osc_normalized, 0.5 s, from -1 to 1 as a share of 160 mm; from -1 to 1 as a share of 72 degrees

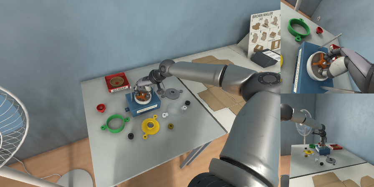R 531 -213 87, 0 0 -100, 67 74 0, 34, tips 13 16 104, 20 63 105, 6 63 105, -8 34 55. Base. Head -22 48. Camera 124 -32 580, 62 -26 -74, -38 -92 0

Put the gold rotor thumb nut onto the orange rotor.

[-0.388, -0.157, 0.132, 0.002, 0.002, 0.057, 0.15, 0.000, 0.000, 0.000, 0.000, 0.000, 0.000, 0.000, 0.000, 0.000, 0.000, 0.000, 0.000, 0.000, 0.000, 0.000, 0.000, 0.000]
